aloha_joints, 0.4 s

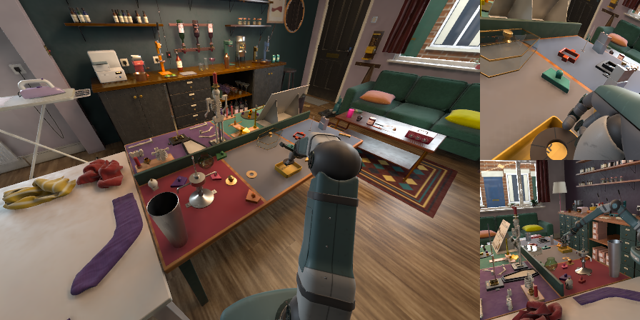R joints 20 36 87 15 31, 713 -210 868, 24 24 -94, 71 -70 0, 33, tips 15 14 112, 16 78 110, 6 45 63. Torso joints 491. Camera 26 161 1455, 78 -11 -62, -14 -99 0
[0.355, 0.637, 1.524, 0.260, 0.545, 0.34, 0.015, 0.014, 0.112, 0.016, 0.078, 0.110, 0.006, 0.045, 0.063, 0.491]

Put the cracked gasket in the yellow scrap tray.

[0.358, 0.649, 1.525, 0.247, 0.543, 0.19, 0.015, 0.024, 0.110, 0.018, 0.069, 0.107, 0.006, 0.045, 0.063, 0.491]
